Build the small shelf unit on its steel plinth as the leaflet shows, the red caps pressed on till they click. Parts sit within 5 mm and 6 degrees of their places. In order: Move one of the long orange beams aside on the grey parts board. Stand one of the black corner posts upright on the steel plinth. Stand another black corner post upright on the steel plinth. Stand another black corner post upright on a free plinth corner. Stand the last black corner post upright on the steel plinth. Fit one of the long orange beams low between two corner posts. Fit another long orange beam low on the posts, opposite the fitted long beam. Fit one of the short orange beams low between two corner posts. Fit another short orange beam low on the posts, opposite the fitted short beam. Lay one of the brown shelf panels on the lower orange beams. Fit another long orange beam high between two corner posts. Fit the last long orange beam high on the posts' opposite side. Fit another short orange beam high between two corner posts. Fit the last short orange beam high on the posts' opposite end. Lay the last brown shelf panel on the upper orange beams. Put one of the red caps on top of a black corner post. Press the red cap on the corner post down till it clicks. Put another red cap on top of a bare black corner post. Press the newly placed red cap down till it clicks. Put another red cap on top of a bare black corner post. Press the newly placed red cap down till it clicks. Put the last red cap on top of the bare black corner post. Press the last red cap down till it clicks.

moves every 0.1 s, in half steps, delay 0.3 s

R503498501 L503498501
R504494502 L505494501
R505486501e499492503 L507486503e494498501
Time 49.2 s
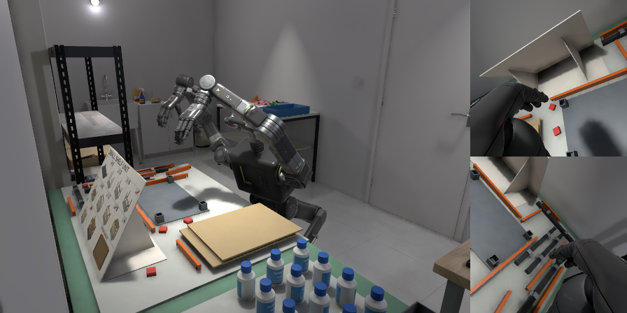C518 R426577639500600500434500425096t515488623i521606624m504606625r487607622l472604602e457580714 L457575553500600500566500575096t515512623i521394624m504394625r487393622l472396602e537564542

R507476503498500501500e499482505 L507476503498500501500e491492501
R508468505e499470510 L507466503e492482502
R507462503e500460512 L507462503e494474506
R505456501e503450512 L505454504e496466509
R504450500e506442510 L504450502501500502500e496462512
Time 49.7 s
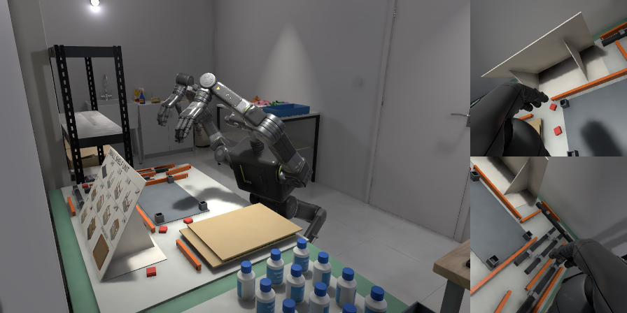C518 R426575640500600500434500425096t515488623i521606624m504606625r487607622l472604602e457579714 L458573553500600500566500575096t515512623i521394624m504394625r487393622l472396602e536564542

R503442501499500503500e507438508 L503442501e496460516
R503440501e509438507 L503442498498500501500e497458518
R503448501e507442508 L504448500e499458517
R503454501e505448509 L503456501e499462514
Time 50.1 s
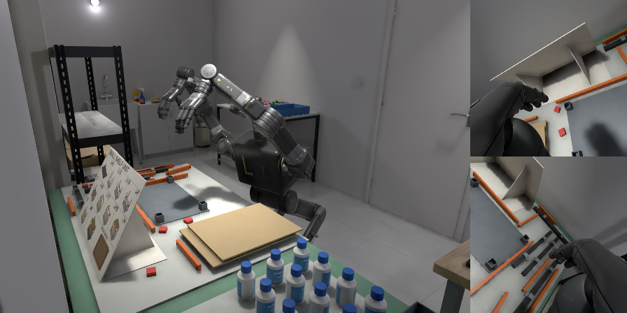C518 R427566640500600499434499425096t515488623i521606624m504606625r487607622l472604602e458569716 L458563554500600499566501575096t515512623i521394624m504394625r487393622l472396602e535557544

R503456501e505448509 L503456501e499462514
R502456499e505450509 L502458499e501462513
R503456498500500500500e504448507 L503456498e501460513
R503452498e504446507 L503452498e500460516
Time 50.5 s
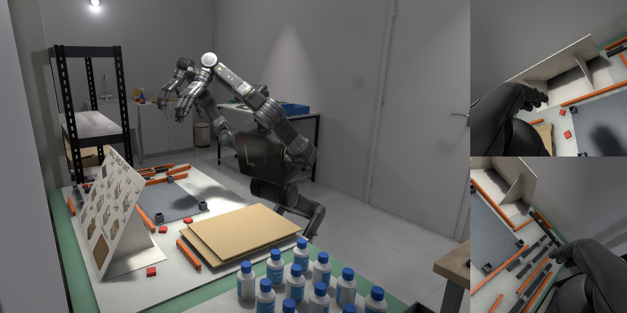C518 R427556641499600499434499425096t515488623i521606624m504606625r487607622l472604602e460556718 L458553555499600499566501575096t515512623i521394624m504394625r487393622l472396602e535549547

R502454499e504448507 L502454499e499460514
R502454499e504448507 L502456499e499460514
R502456499e504450507 L502458499e501460513
R502454499e505450504 L502454499e500460516
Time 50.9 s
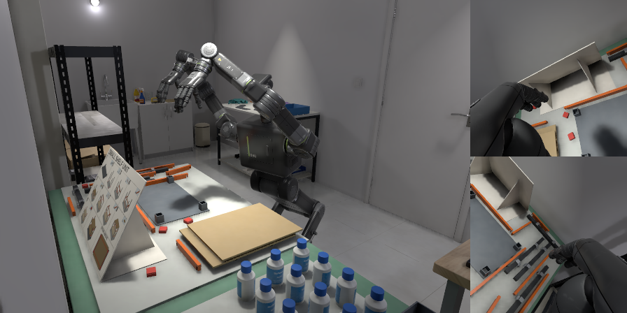C518 R427548641499600499434499425096t515488623i521606624m504606625r487607622l472604602e461545719 L458545554499600499566501575096t515512623i521394624m504394625r487393622l472396602e536540550

R502456499e504452502 L501456497e498462515
R502456496e502452503 L501456497e499462514
R502456496500500500500e503452505 L502460496e500462512
R501458497e502454503 L503460498e499462510
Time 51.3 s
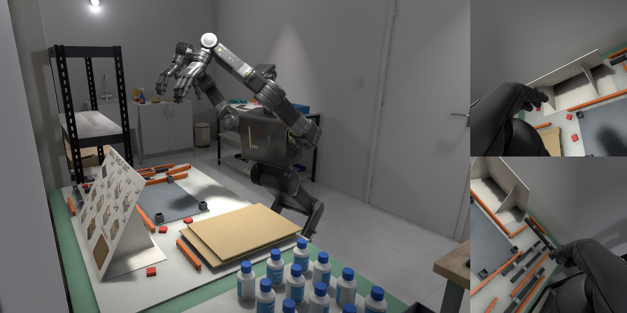C518 R426539641499600499434499425096t515488623i521606624m504606625r487607622l472604602e463534720 L458536554499600499566501575096t515512623i521394624m504394625r487393622l472396602e536532552

R502460499e502456503 L502462499502500499500e497464511
R501458497e500454504 L501458497e497462514
R501454497e501452502 L501456497e497460514
R501454497e501452502 L501456497e497462511
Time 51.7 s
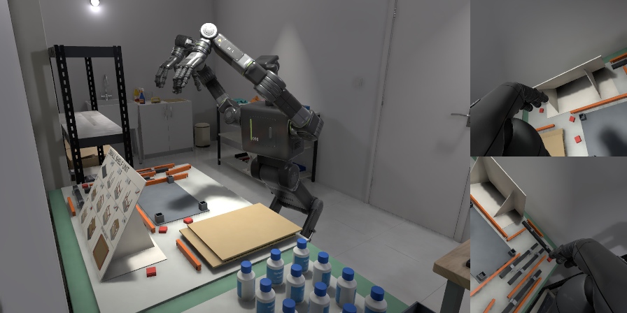C518 R426529640500600499434499425096t515488623i521606624m504606625r487607622l472604602e463524720 L458527554499600499566501575096t515512623i521394624m504394625r487393622l472396602e536525554

R502454496e501454502 L501456497e496462509
R502454496e501452502 L502454496e496460509
R501454497e498454501 L502456496e496460509
R501456497502500499500e498454501 L501458497e496462509
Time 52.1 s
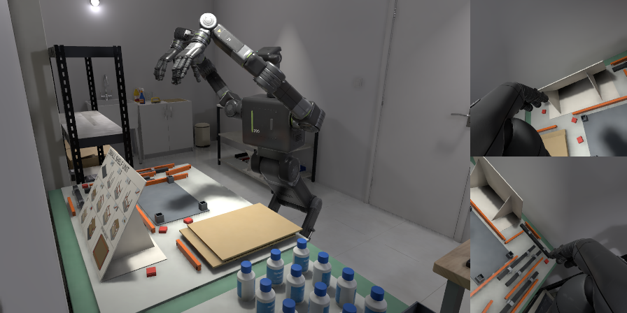C518 R426522640500600499434499425096t515488623i521606624m504606625r487607622l472604602e464514721 L458519554500600499566500575096t515512623i521394624m504394625r487393622l472396602e536517556

R501454497e497454499 L501456497e493460511
R501456497e498456501 L501456497e493462509
R501456497e497458502 L502458496e492464507
R502460496e495462503 L502462499e492468502
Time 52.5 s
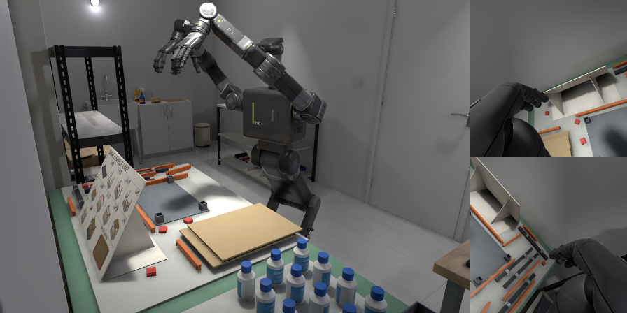C518 R426512640500600500434500425096t515488623i521606624m504606625r487607622l472604602e464504721 L458509554500600499566500575096t515512623i521394624m504394625r487393622l472396602e535509558

R503468498e494466506 L502468499e492472498
R502476499e494476506 L502478499e492482498
R502484499e495488503 L502486496502500499500e492492502
L503494498e492500507
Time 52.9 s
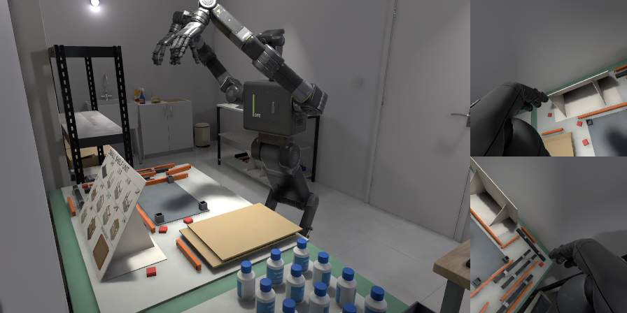C518 R426504640500600500434500425096t515488623i521606624m504606625r487607622l472604602e464495721 L457502553500600500566500575096t515512623i521394624m504394625r487393622l472396602e534502559

hold
hold
hold
hold
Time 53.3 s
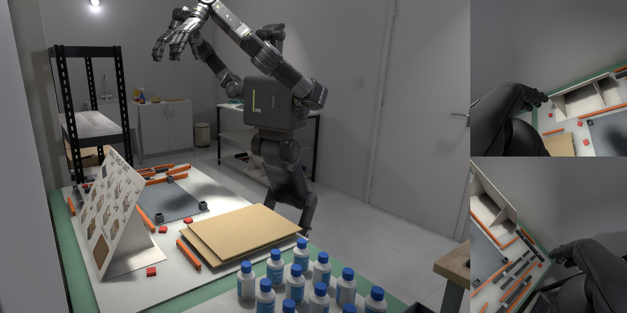C518 R425500639500600500434500425096t515488623i521606624m504606625r487607622l472604602e463492721 L457498553500600500566500575096t515512623i521394624m504394625r487393622l472396602e533500558

hold
B500502500
B501507501
B501515501
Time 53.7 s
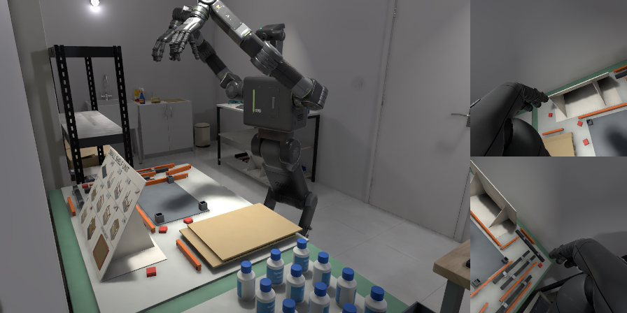C518 R426500639500600500434500425096t515488623i521606624m504606625r487607622l472604602e463492721 L457498553500600500566500575096t515512623i521394624m504394625r487393622l472396602e533500558

B502524502
B502531503
B503538504
B504545504
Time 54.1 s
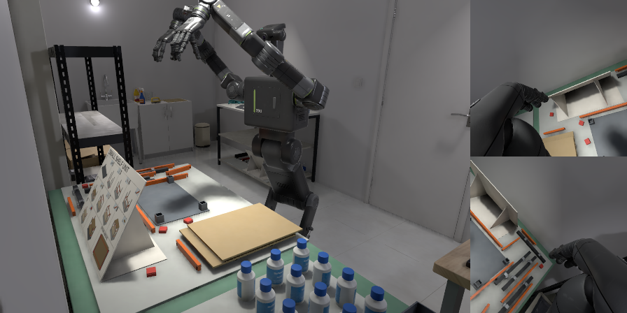C518 R427501638500600500434500424096t515488623i521606624m504606625r487607622l472604602e465492719 L458498552501600500566500575096t515512623i521394624m504394625r487393622l472396602e535500556

B505552505
B505557505
B504562506
B505566506
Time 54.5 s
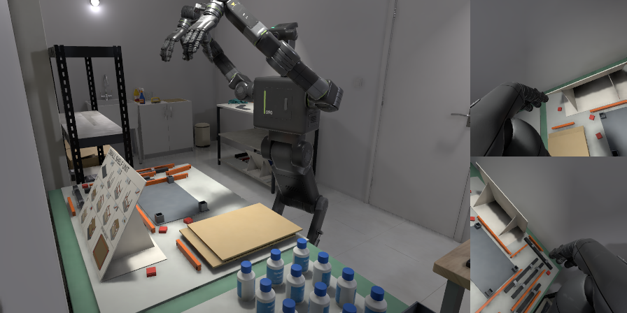C518 R440500623500600500435500424096t515488623i521606624m504606625r487607622l472604602e475491707 L473498537500600500565500576096t515512623i521394624m504394625r487393622l472396602e547500545

B505571507
B506573506
B506575507
B506576507
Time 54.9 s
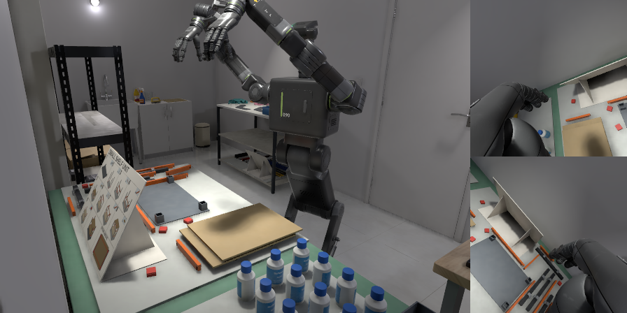C518 R458500603500600500437500423096t515488623i521606624m504606625r487607622l472604602e491492688 L492498518501600500563500577096t515512623i521394624m504394625r487393622l472396602e566500527

B505575507
B506576507
B506574507
B506572507
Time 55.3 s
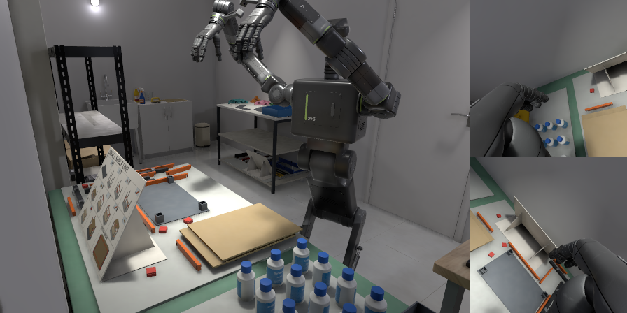C518 R481500579500600500438500421096t515488623i521606624m504606625r487607622l472604602e511492665 L517498494500600500562499579096t515512623i521394624m504394625r487393622l472396602e589500506

B505569506
B505564506
B505559505
B504555505
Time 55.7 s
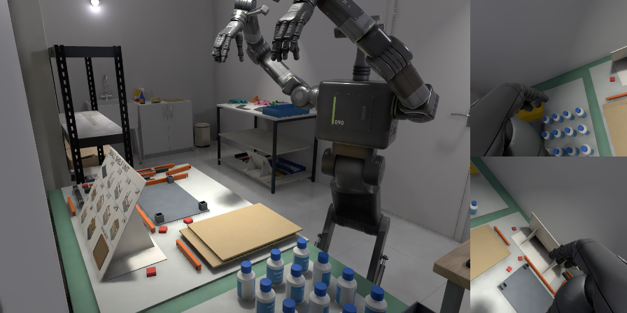C518 R503500556500600500440500420096t515488623i521606624m504606625r487607622l472604602e532492643 L541498472500600500560500580096t515512623i521394624m504394625r487393622l472396602e613500485

B504548504
B503542504
B503534503
B502528503
